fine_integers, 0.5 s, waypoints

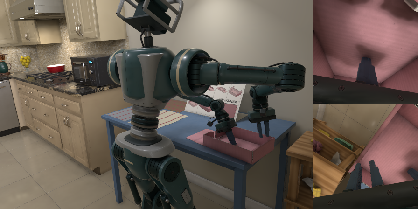R 404 -345 891, 5 -16 -99, -69 71 -15, 19. L 374 -207 818, -4 -48 -87, 100 -8 0, 0. Base. Camera -672 -778 1374, 65 70 -28, 72 -69 -7
40427,-34545,89083,11579,-28921,2572,1903,37376,-20681,81797,20209,18647,-5254,0,0,0,0

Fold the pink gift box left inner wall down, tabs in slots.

42257,-34086,89083,16801,-26344,1211,2203,37374,-20405,80823,20310,18814,-5147,0,-51,-7,0
